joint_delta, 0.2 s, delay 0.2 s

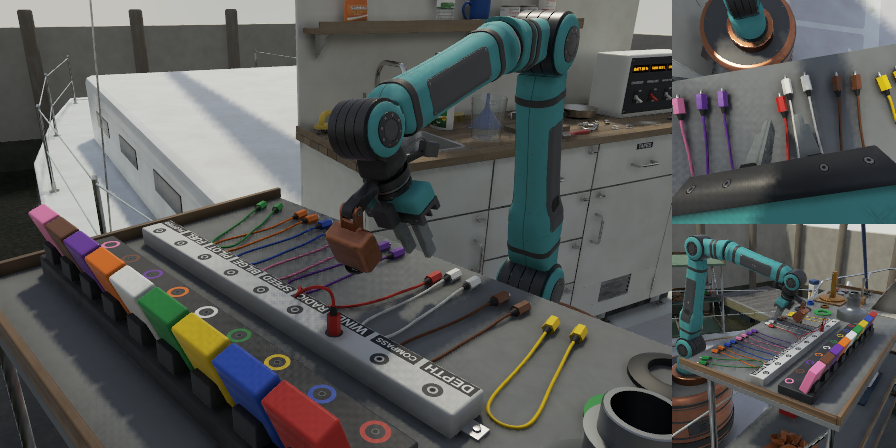R joints 16 7 97 9 102 1, 611 -119 76, -39 26 -89, 31 94 14, 28. Camera 1389 131 436, -83 -42 -37, -46 89 0

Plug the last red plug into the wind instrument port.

R502502510501509497500
